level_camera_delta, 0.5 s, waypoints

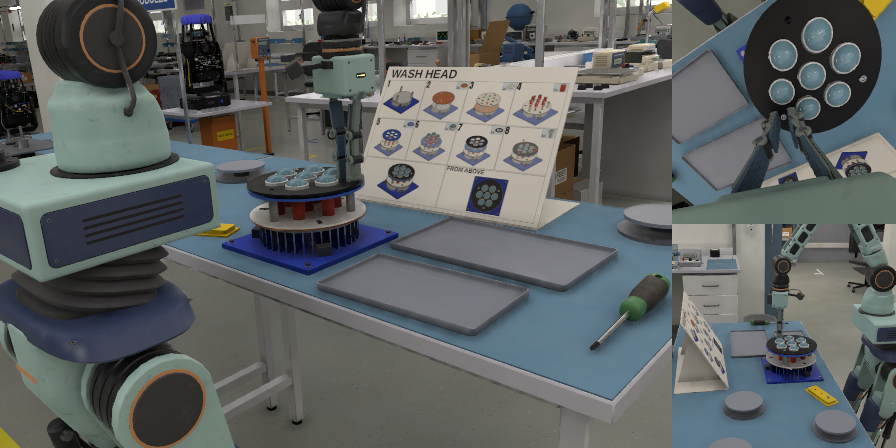R 7 236 1067, 0 100 0, -56 0 83, 15. Base. Camera 371, -2 30 95, 100 6 0

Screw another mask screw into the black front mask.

R501500500500500500485
